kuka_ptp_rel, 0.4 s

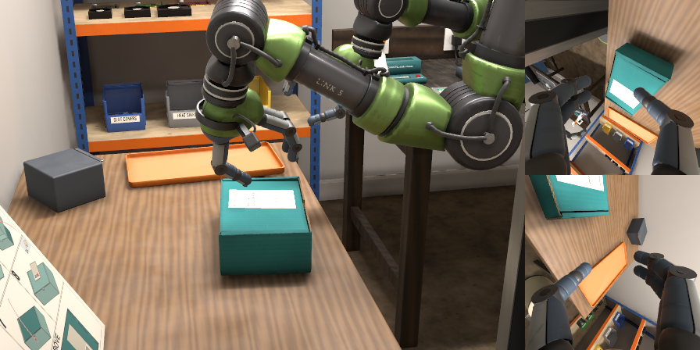R joints -19 -39 144 -5 -92 20, 343 -183 194, 80 -2 -59, 59 -1 80, 60, tips 0 -39 145, 12 38 146, -12 38 147. L joints -2 7 113 15 -107 -156, 437 128 199, -45 -39 -81, 86 7 -51, 60, tips 0 39 145, 12 -38 147, -12 -38 147. Torso joints 724. Base. Camera 513 1135 596, -6 -92 -38, -100 8 -2

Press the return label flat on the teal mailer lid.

END
